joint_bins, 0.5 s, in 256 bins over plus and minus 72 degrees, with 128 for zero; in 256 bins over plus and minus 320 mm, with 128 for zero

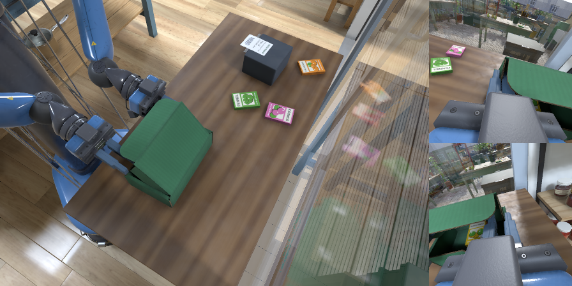R joints -49 -24 94 -91 -51 108, 413 -95 111, 98 -5 -20, -6 -100 -4, 18. L joints -44 -18 88 -94 -46 111, 447 82 105, 98 5 -18, 6 -100 6, 6. Torso joints 832. Base. Camera 692 -229 668, -21 43 -88, 88 48 3

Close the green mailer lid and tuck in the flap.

148 110 169 195 144 27 99 129 128 128 128 129 128 0 128 128 128 128
